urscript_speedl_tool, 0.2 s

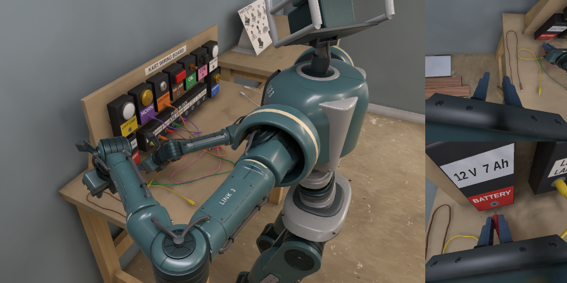R -282 832 974, -68 65 36, 48 2 88, 12. L -286 608 618, -36 87 34, 69 0 73, 28. Base. Camera 882, 0 59 81, 100 1 0

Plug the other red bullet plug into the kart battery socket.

speedl(in_tool([0.023, 0.002, 0.026, -0.03, -0.14, 0.03]), a=5) # right
rq_move(254) # right
speedl(in_tool([0.000, 0.000, 0.000, 0.00, 0.00, 0.00]), a=5) # left
rq_move(191) # left
set_base([0.000, 0.000, 0.00])
